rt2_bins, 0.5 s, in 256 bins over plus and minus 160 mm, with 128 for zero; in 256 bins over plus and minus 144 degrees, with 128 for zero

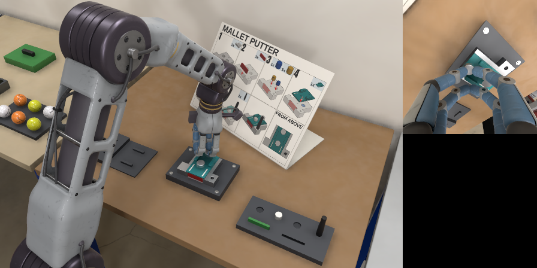R 801 -38 73, -8 10 -99, -76 -64 0, 7, tips 19 -11 145, 18 12 146, -18 6 143, -18 -6 143. Base. Camera 108 -420 842, 65 36 -67, 48 -88 -1

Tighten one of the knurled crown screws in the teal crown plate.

0 137 131 128 128 128 94 255 128 128 128 128 128 128 128 128 128 128 128 128 128 128 128
